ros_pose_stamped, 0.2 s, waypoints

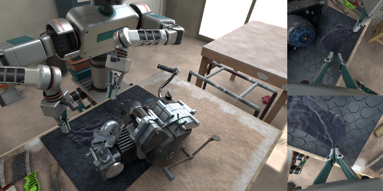R 498 -485 24, 0 0 -100, 57 -82 0, 1. L 516 -253 91, 22 -50 -83, -93 -37 -2, 15. Camera 1092 -624 654, -54 55 -64, 69 72 3
right_pose: {position: {x: 0.4976, y: -0.4855, z: 0.0237}, orientation: {x: -0.954, y: -0.301, z: 0.002, w: 0.002}}
right_gripper: {position: 0.0012}
left_pose: {position: {x: 0.5158, y: -0.2525, z: 0.0913}, orientation: {x: 0.792, y: -0.538, z: 0.244, w: 0.153}}
left_gripper: {position: 0.0154}

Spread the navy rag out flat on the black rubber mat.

right_pose: {position: {x: 0.4974, y: -0.4856, z: 0.0235}, orientation: {x: -0.954, y: -0.301, z: 0.002, w: 0.002}}
right_gripper: {position: 0.0000}
left_pose: {position: {x: 0.5135, y: -0.2717, z: 0.0666}, orientation: {x: 0.833, y: -0.462, z: 0.270, w: 0.141}}
